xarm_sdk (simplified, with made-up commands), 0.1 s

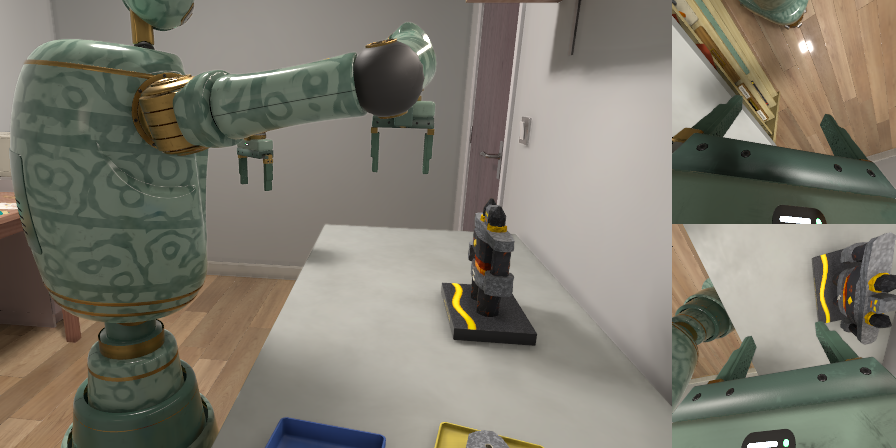R 456 -289 293, 0 0 -100, 77 -64 0, 84. L 382 220 184, 0 0 -100, -15 99 0, 110. Base. Camera -141 -972 422, 53 80 -26, 84 -55 2
right.set_servo_cartesian([455.7, -289.1, 293.1, 179.9, -0.2, 50.1])
right.set_gripper_position(649)
left.set_servo_cartesian([381.5, 219.8, 183.7, -179.8, 0.2, -171.5])
left.set_gripper_position(850)
base.move(0.0, 0.0, 0.0)

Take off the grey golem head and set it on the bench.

right.set_servo_cartesian([491.9, -323.1, 286.6, 179.9, -0.2, 50.1])
right.set_gripper_position(502)
left.set_servo_cartesian([381.9, 219.6, 183.4, -179.8, 0.2, -171.5])
base.move(0.2, 0.0, 0.0)
